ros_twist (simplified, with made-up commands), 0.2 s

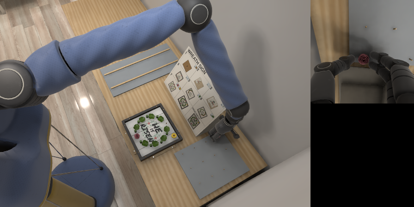R 85 -992 43, 5 2 -100, -37 93 0, 37, tips 0 -31 177, 15 29 178, -15 29 178. Base. Camera -342 -615 1187, 50 -3 -87, -9 -100 -2

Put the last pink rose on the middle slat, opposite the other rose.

twist: {linear: {x: 0.000, y: -0.003, z: -0.006}, angular: {x: 0.00, y: 0.00, z: 0.00}}
gripper: {position: 0.038}
thumb: {thumb_x: 0.000, thumb_y: 0.000, thumb_z: 0.000}
index: {index_x: 0.000, index_y: 0.000, index_z: 0.000}
middle: {middle_x: 0.000, middle_y: 0.000, middle_z: 0.000}
cmd_vel: {linear: {x: 0.000, y: 0.000}, angular: {z: 0.00}}
